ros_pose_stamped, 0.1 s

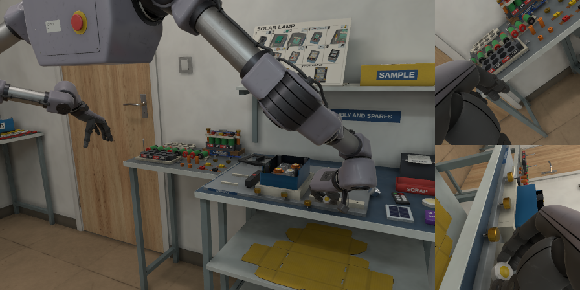R 386 -492 44, 68 -3 -73, 21 97 16, 18, tips 15 29 124, 22 62 126, 5 62 125, -12 41 57, -27 39 53. L 274 359 178, 0 0 -100, -100 0 0, 96, tips 15 12 123, 26 -105 124, 5 -106 125, -16 -106 122, -40 -102 103. Base. Camera -596 -663 451, 85 47 -23, 48 -88 -3
right_pose: {position: {x: 0.3856, y: -0.4924, z: 0.0440}, orientation: {x: 0.127, y: 0.922, z: 0.036, w: 0.365}}
right_gripper: {position: 0.0183}
right_thumb: {thumb_x: 0.0146, thumb_y: 0.0286, thumb_z: 0.1242}
right_index: {index_x: 0.0217, index_y: 0.0618, index_z: 0.1259}
right_middle: {middle_x: 0.0050, middle_y: 0.0619, middle_z: 0.1252}
right_ring: {ring_x: -0.0116, ring_y: 0.0410, ring_z: 0.0572}
right_little: {little_x: -0.0274, little_y: 0.0385, little_z: 0.0532}
left_pose: {position: {x: 0.2745, y: 0.3594, z: 0.1781}, orientation: {x: 0.707, y: -0.707, z: 0.000, w: 0.001}}
left_gripper: {position: 0.0960}
left_thumb: {thumb_x: 0.0150, thumb_y: 0.0120, thumb_z: 0.1231}
left_index: {index_x: 0.0259, index_y: -0.1054, index_z: 0.1244}
left_middle: {middle_x: 0.0050, middle_y: -0.1062, middle_z: 0.1253}
left_ring: {ring_x: -0.0161, ring_y: -0.1064, ring_z: 0.1217}
left_little: {little_x: -0.0397, little_y: -0.1020, little_z: 0.1032}
base: {forward: 0.0000, left: 0.0000, turn_left: 0.000}

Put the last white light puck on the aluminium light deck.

right_pose: {position: {x: 0.3998, y: -0.4751, z: 0.0643}, orientation: {x: 0.198, y: 0.921, z: 0.011, w: 0.336}}
right_gripper: {position: 0.0036}
right_thumb: {thumb_x: 0.0156, thumb_y: 0.0386, thumb_z: 0.1212}
right_index: {index_x: 0.0207, index_y: 0.0548, index_z: 0.1239}
right_middle: {middle_x: 0.0050, middle_y: 0.0579, middle_z: 0.1232}
right_ring: {ring_x: -0.0115, ring_y: 0.0412, ring_z: 0.0567}
right_little: {little_x: -0.0272, little_y: 0.0390, little_z: 0.0519}
left_pose: {position: {x: 0.2745, y: 0.3598, z: 0.1782}, orientation: {x: 0.707, y: -0.707, z: 0.000, w: 0.000}}
left_thumb: {thumb_x: 0.0150, thumb_y: 0.0119, thumb_z: 0.1231}
base: {forward: 0.0002, left: -0.0002, turn_left: 0.000}
